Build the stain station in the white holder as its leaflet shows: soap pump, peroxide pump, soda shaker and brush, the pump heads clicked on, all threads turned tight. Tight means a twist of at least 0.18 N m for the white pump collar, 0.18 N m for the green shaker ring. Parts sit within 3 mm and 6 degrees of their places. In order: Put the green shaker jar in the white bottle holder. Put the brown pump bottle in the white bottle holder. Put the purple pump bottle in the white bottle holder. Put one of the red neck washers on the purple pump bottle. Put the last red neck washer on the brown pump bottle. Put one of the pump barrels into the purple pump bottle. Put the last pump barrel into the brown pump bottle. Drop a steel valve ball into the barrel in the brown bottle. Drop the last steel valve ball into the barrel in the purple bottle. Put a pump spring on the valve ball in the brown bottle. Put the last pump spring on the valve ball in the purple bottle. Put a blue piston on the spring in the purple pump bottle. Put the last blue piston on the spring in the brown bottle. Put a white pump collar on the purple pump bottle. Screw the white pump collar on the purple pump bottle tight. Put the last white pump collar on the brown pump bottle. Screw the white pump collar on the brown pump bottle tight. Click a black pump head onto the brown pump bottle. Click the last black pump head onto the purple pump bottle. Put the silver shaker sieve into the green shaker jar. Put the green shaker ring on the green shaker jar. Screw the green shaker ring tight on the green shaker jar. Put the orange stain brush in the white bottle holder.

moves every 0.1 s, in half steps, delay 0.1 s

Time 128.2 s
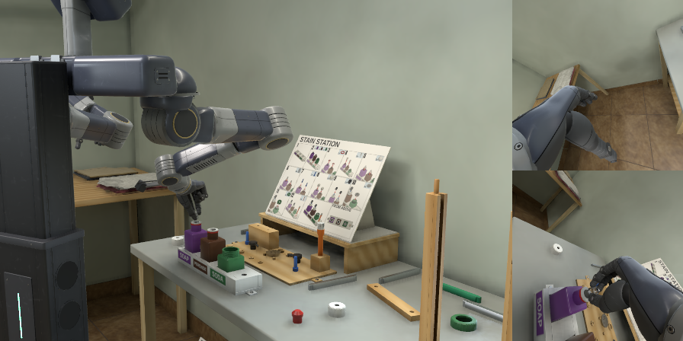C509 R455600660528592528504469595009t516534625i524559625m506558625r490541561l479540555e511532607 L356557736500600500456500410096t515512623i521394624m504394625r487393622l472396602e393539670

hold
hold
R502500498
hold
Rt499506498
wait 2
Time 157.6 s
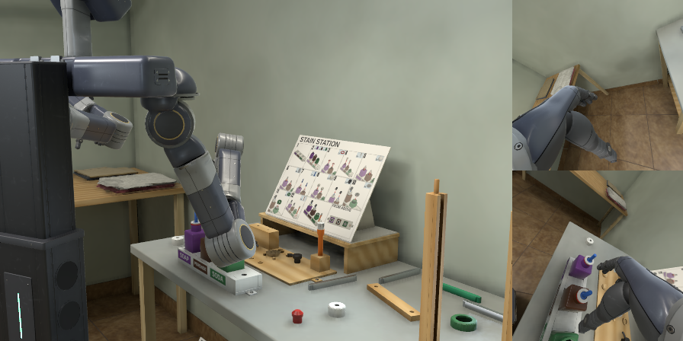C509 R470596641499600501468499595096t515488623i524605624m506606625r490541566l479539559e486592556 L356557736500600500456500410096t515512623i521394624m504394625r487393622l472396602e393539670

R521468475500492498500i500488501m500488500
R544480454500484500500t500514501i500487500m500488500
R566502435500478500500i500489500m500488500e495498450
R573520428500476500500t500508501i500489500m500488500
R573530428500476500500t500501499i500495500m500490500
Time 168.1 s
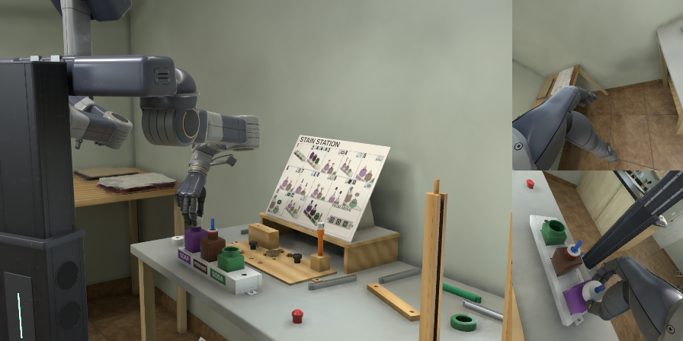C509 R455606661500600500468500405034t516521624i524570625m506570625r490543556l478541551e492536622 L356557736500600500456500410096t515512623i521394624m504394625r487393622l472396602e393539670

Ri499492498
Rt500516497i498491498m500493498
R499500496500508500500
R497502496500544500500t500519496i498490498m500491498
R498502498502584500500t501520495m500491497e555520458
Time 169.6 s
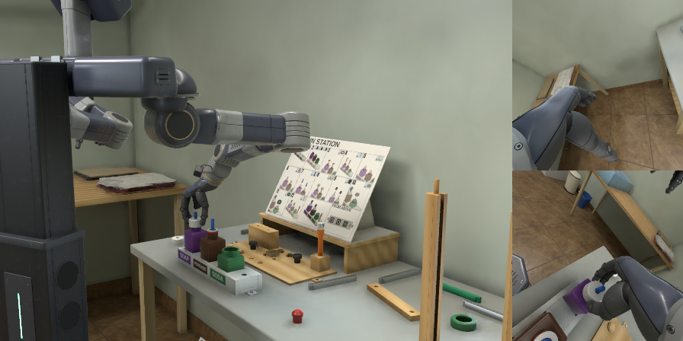C509 R455606661500600499420501560033t514521624i523569625m506569625r490543556l478541551e522533590 L356557736500600500456500410096t515512623i521394624m504394625r487393622l472396602e393539670

R502502498502542500500
R502502498500536500500t504525493i499488497m500489496e474434530
R501502496498534500500t504528492i499487497m500488496
R499502496500534500500
R499502496500534498500
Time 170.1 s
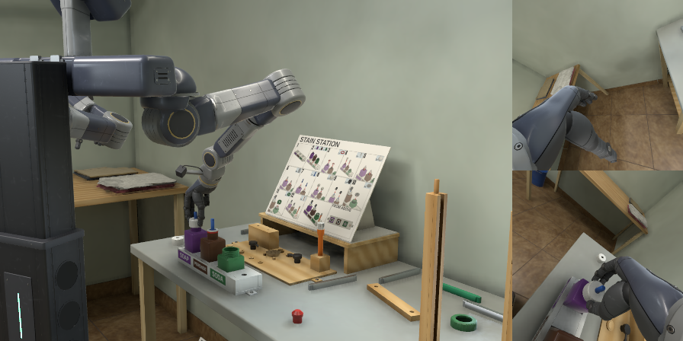C509 R455606661500600500450500587033t515521624i524569625m506569625r490543556l478541551e518511596 L356557736500600500456500410096t515512623i521394624m504394625r487393622l472396602e393539670

R499502494500552498500e516580486
R501504496500578498500
R502502498500596500500e488602518
R502502498500606500500
R500502498500608498500e445572568
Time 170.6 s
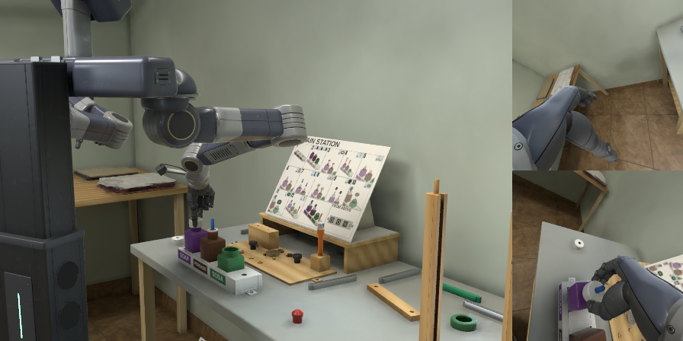C509 R455606661499600500520500598033t515521624i524569625m506569625r490543556l478541551e517534598 L356557736500600500456500410096t515512623i521394624m504394625r487393622l472396602e393539670

R499502496500610498500
R499502496498610498500e421558571
R499502494498610498500t505527492i498486496e418548564
R499502492498608498500e422514563
R499502492498608498500e430478562
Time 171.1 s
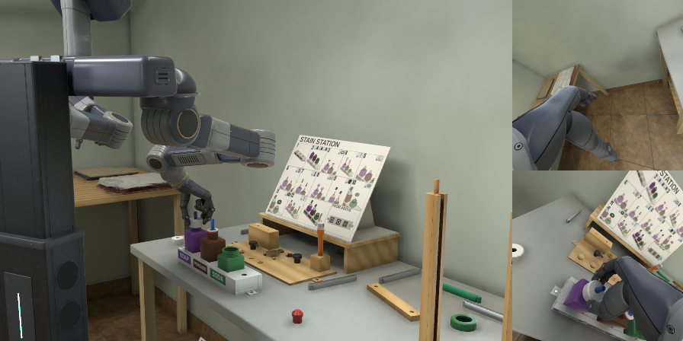C509 R455606661499600501590500544033t515522624i524570625m506569625r490543556l478541551e502546612 L356557736500600500456500410096t515512623i521394624m504394625r487393622l472396602e393539670

R499502494496610499500e435456557
R499502494496610501500e442448548
R497500494498588500500e458460532
R499500496500546500500
hold
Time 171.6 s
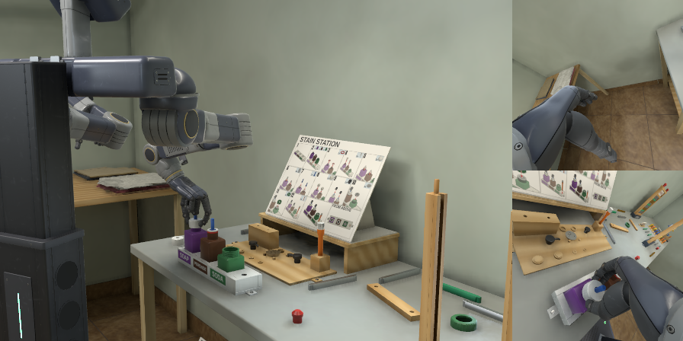C509 R455606661501600501590500457033t517522624i524570625m506569625r490543556l478541551e486536625 L356557736500600500456500410096t515512623i521394624m504394625r487393622l472396602e393539670

hold
R499500496t501527492
R499500496t501524493i498487496m500490496
Rt500514497i499492498m500494498e496496503
Rt500501500i500499500m500499500
R499500496500498500500t500499500i500501500m500501500e495488505
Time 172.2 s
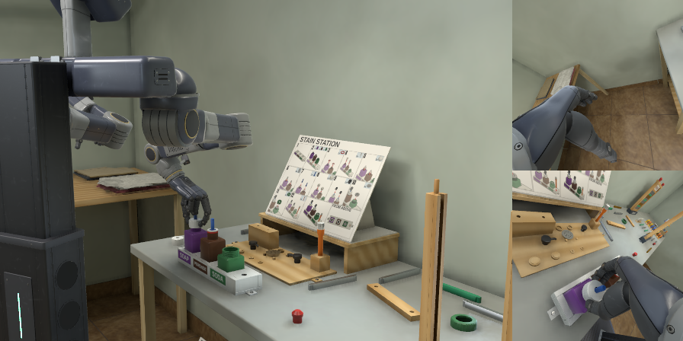C509 R455606661500600500590500456033t517521624i524570625m506569625r490543556l478541551e486535625 L356557736500600500456500410096t515512623i521394624m504394625r487393622l472396602e393539670

R499500496500500500500t500498500i500503500m500503500e495482505
R500500498500482500500t500497500i500504500m500504500e500480502
R502498502500442500500t500494500i500507500m500508500r500499502l500499501
R502498502500410502500t499496500i499506500r500499504l500499503e525466491
R502496498500400500500i499504500r500498507l501498507
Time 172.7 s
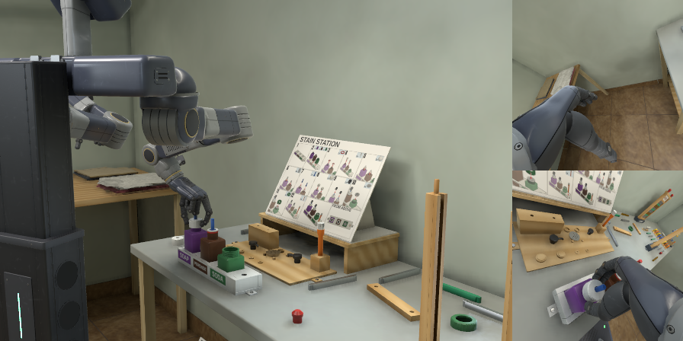C509 R455607661500600500599500484045t517516625i525576625m506576625r490542557l478541551e488528625 L356557736500600500456500410096t515512623i521394624m504394625r487393622l472396602e393539670

R501498496500400500500t498500500i499501500
R502500498500400500500r500499503l500500503
R502498500500398500500r500500502l500500502e559462458
R500498498500398500500r500500502l500500502e558456452
R499498496500400500500r500500502e555454446
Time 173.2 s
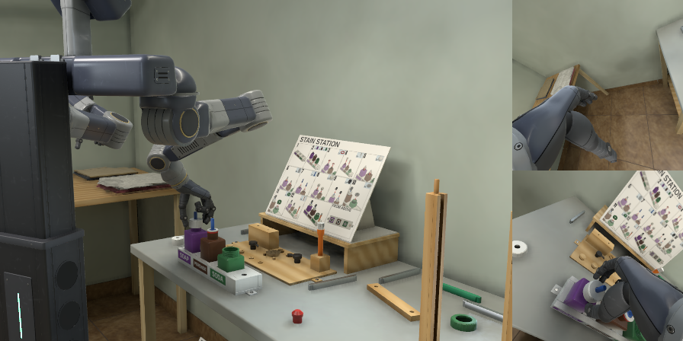C509 R455606661500600500576500565049t515515625i524579625m506579625r490540563l478540557e499521618 L356557736500600500456500410096t515512623i521394624m504394625r487393622l472396602e393539670

R499498496500400502500r500500502
R500500498500398502500e546452439
R500498498500398502500
R502498500500418502500e504444473
R502496502502460502500
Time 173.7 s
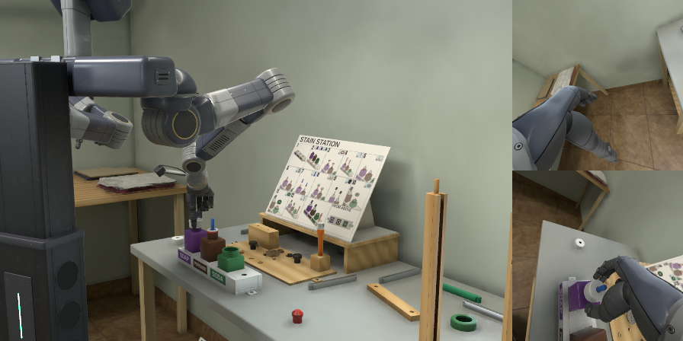C509 R455606660501600500482500598049t515515625i523579625m506579625r490541566l478539559e511504603 L356557736500600500456500410096t515512623i521394624m504394625r487393622l472396602e393539670

hold
hold
hold
R500500498500500500500
Rt500504500i500497500m500497500
Rt500505500i500495500m500495500
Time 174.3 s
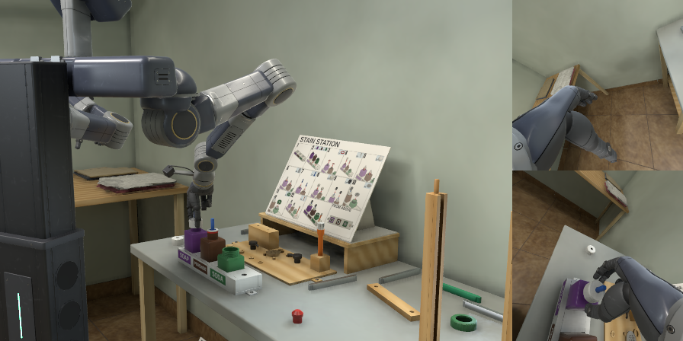C509 R455606661500600500472500596049t515515625i523579625m506579625r490541566l478539559e511503602 L356557736500600500456500410096t515512623i521394624m504394625r487393622l472396602e393539670

Rt500505500i500495500m500495500
Rt500505500i500495500m500495500
Rt500505500i500495500m500495500
Rt500505500i500495500m500498500
Rt500500499i500498500m500501500
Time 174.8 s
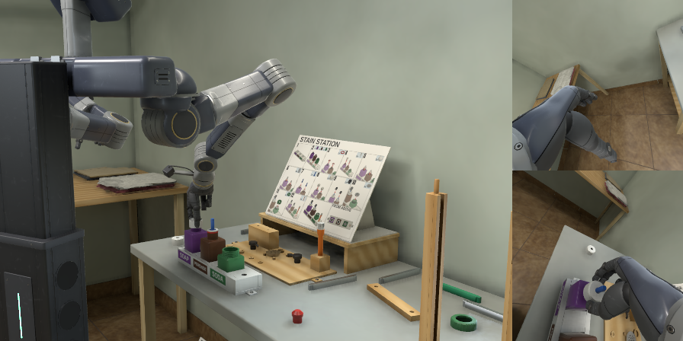C509 R455606661500600500472500596036t515521625i524571626m506572626r490541566l478539559e511503602 L356557736500600500456500410096t515512623i521394624m504394625r487393622l472396602e393539670

Rt500509498i500497499m500496499
Rt501519495i499492498m500490497r500500497l500500497
Rt502521495i499491498l501500497
R500498498500504500500t502518496r500500497
R500500498500538500500t502518496i499491498m499490497r500500497l501501498e505530507
R500502498500576500500t501519496l501501498
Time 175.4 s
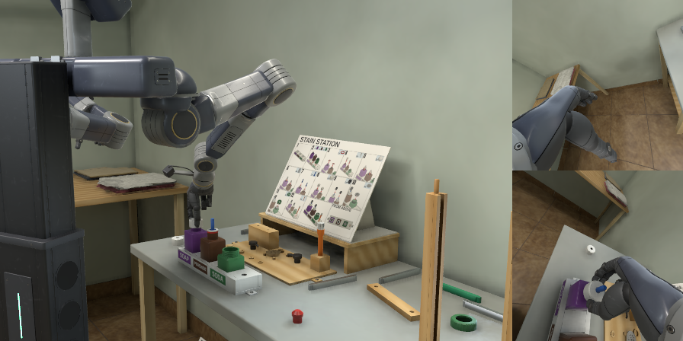C509 R455606661500600500474500596033t515523624i524570625m506572625r490540563l479539557e511503602 L356557736500600500456500410096t515512623i521394624m504394625r487393622l472396602e393539670

R500502498500596500500t502522494i499489497m500489496r500500497l500500498e480564543
R500502498500604500500t502525493i498488497m500488496r500500497l500500498e458552560
R500502498500606498500m500487496l500500498
R500502498500606498500t503526492r500501497l500501498e440552561
R499502496500606498500l500501498
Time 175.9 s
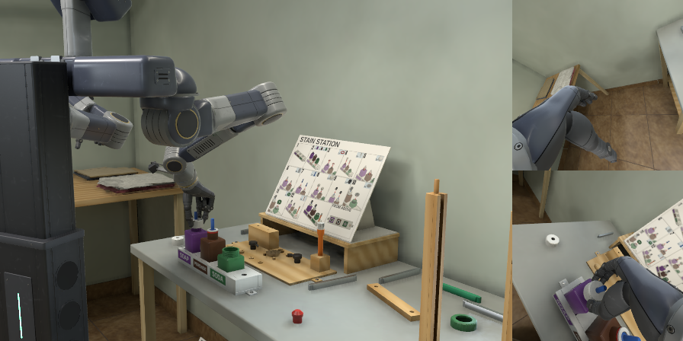C509 R455607661500600500563500578033t514523624i524570625m506571625r490540558l479540553e502521616 L356557736500600500456500410096t515512623i521394624m504394625r487393622l472396602e393539670

R501502496500606498500e437550545
R501502496500604500500
R499502496500604500500r499501499l500501499e449542527
R499502496498604500500e455530522
R499502494498602500500e457500522
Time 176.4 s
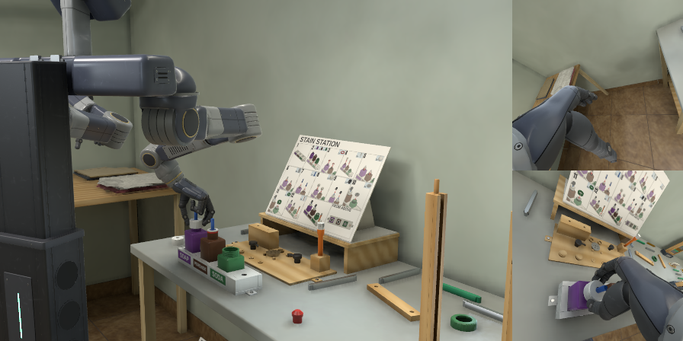C509 R455607661500600500600500490032t515523624i524570625m506572625r490542556l478542551e488532625 L356557736500600500456500410096t515512623i521394624m504394625r487393622l472396602e393539670

R499502494500570500500e470484516
R499502496500528500500
hold
hold
Rt502521494i498489497m500489496r500501500
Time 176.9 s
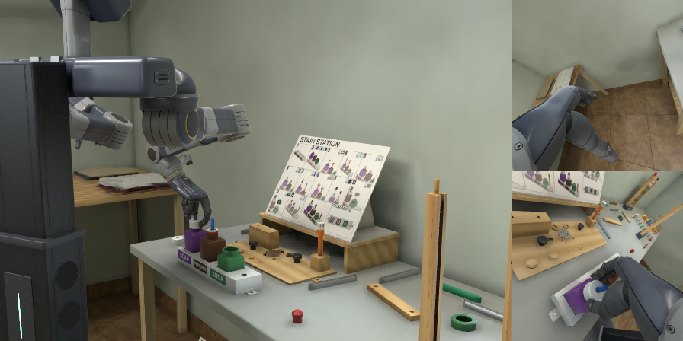C509 R455607661501600500587499451032t515523624i524570625m506571625r490542556l478542551e484530627 L356557736500600500456500410096t515512623i521394624m504394625r487393622l472396602e393539670

R499502496500496500500t501509498i499495499m500495499
R499502496500498500500t500499500i500501500m500501500r500499500
R500502498500492502500t500499500i500502500m500502500r500499500
R500500498500456502500t500498500i500503500m500503500
R502498498500414500500t500497500i500504500m500504500e523466491
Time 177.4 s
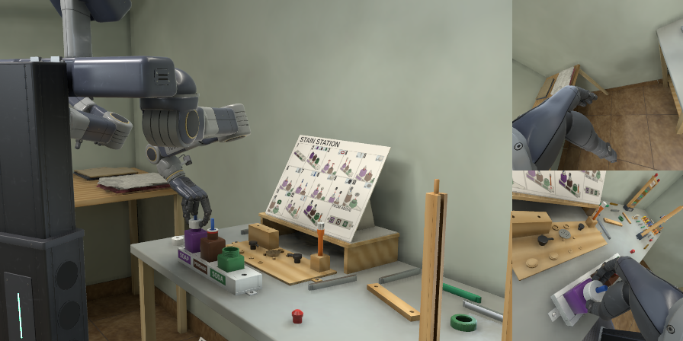C509 R455607661500600500588500453036t516521624i524572625m506573625r490542556l478542551e484530627 L356557736500600500456500410096t515512623i521394624m504394625r487393622l472396602e393539670

R502498498500394500500t499493500i500506500m500506500r500499502l500499503
R500498498500390500500m500504500r500499506e536452481
R500498498500390500500t499497500l501498506
R502498498500392502500l500499503e552452463
R502500498500392502500r500500502l501498503
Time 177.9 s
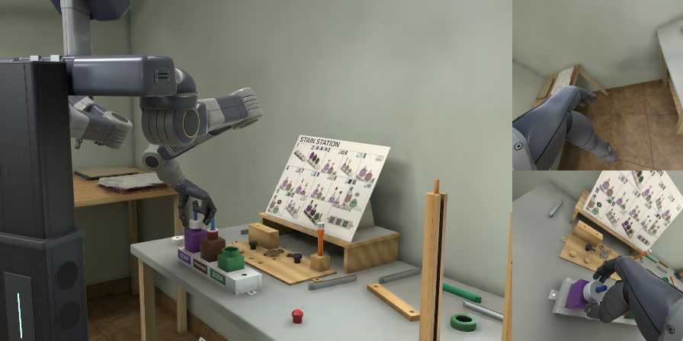C509 R455607661501600500590500543049t515515624i524578625m506579625r490540561l478541554e493519622 L356557736500600500456500410096t515512623i521394624m504394625r487393622l472396602e393539670

R500498498500392500500r500500502l501499503e559454446
R500498498500392500500r500500502e556452440
R500498498500394502500r500500502
R500498498500396502500r500500502l500500501
R502498500500400502500r500500502l500500501e504444471
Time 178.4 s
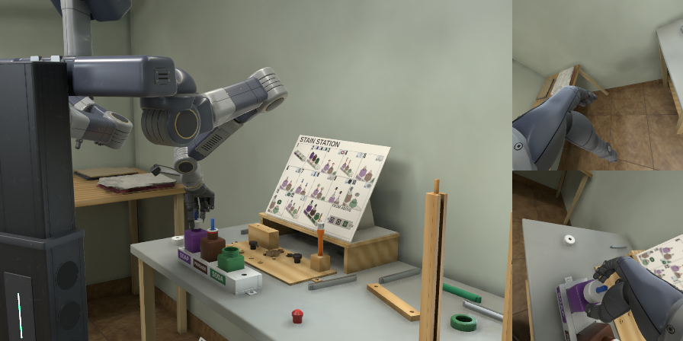C509 R455607661501600499510501599049t515515624i524579625m506579625r490540564l479539559e508507608 L356557736500600500456500410096t515512623i521394624m504394625r487393622l472396602e393539670

R502498502502414502500
R500498502502428502500
R499496504500436502500e453460526
R497494504500430502500
R497498496498414502500e492516517
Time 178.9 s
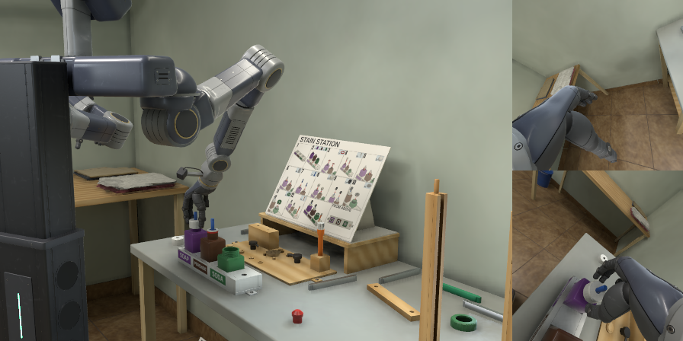C509 R455607661501600500432500573049t515515624i524579625m506579625r490540566l479539560e501493608 L356557736500600500456500410096t515512623i521394624m504394625r487393622l472396602e393539670

R501500494500418502500e510536511
R505502493498454500500
R501500496500486500500
R497498496500498500500e504508499
hold
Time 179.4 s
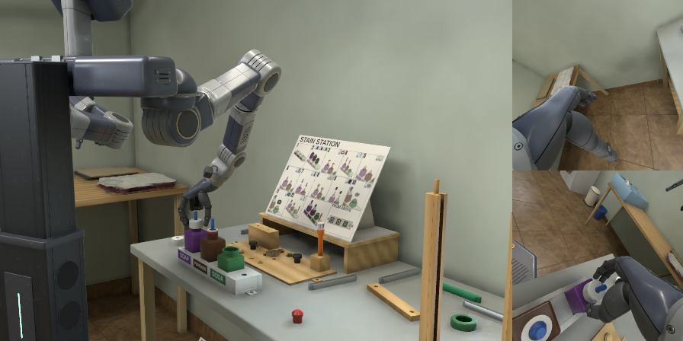C509 R455607661500600500406500535049t515515624i524579625m506579625r490540566l479539560e502497609 L356557736500600500456500410096t515512623i521394624m504394625r487393622l472396602e393539670

hold
hold
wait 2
R498500498
hold
hold
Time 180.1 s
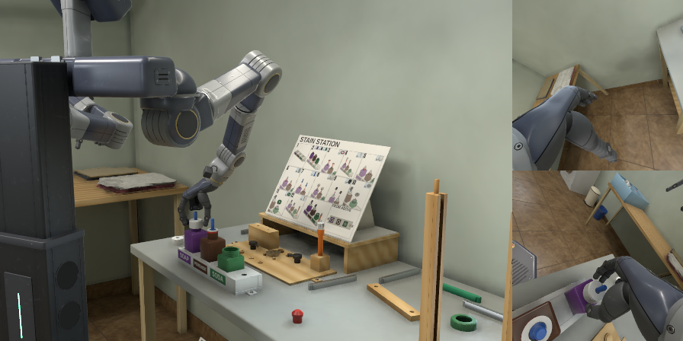C509 R455607661500600500406500535049t515515624i524579625m506579625r490540566l479539560e502498609 L356557736500600500456500410096t515512623i521394624m504394625r487393622l472396602e393539670

hold
Rt500505500i500495500m500495500
R500498498
Rt500505500i500495500m500495500
Rt500504500i500495500m500495500
Rt500504500i500495500m500495500
